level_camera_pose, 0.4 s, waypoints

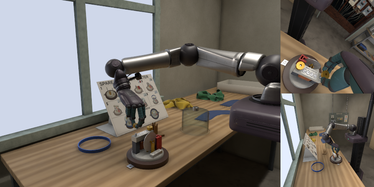R -20 288 774, 0 100 -2, 64 -1 -77, 15, tips 15 31 124, 24 60 125, 6 62 125, -10 42 56, -22 42 51. Base. Camera 439, 0 21 98, 100 2 0
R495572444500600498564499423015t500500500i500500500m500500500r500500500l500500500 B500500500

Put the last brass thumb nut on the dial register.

R494576442501600498567498426001t502521493i498489496m500490496l501499501
